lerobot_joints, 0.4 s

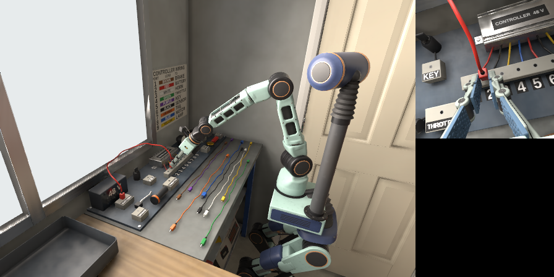R joints -32 15 -19 116 -12 15 25, 593 110 79, 59 1 -81, 1 -100 -1, 16. Torso joints 230. Base. Camera 47 1017 678, 35 -85 -40, -92 -39 3
{"j1.pos": -32.1, "j2.pos": 15.4, "j3.pos": -19.4, "j4.pos": 115.5, "j5.pos": -11.8, "j6.pos": 15.1, "j7.pos": 25.3, "grip.pos": 11, "t1.pos": 230.5, "forward.pos": 0.0, "left.pos": 0.0, "turn_left.pos": 0.0}

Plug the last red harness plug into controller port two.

{"j1.pos": -32.3, "j2.pos": 16.7, "j3.pos": -19.5, "j4.pos": 116.1, "j5.pos": -11.9, "j6.pos": 13.6, "j7.pos": 25.7, "grip.pos": 0, "t1.pos": 230.2, "forward.pos": -0.1, "left.pos": 0.1, "turn_left.pos": 0.0}
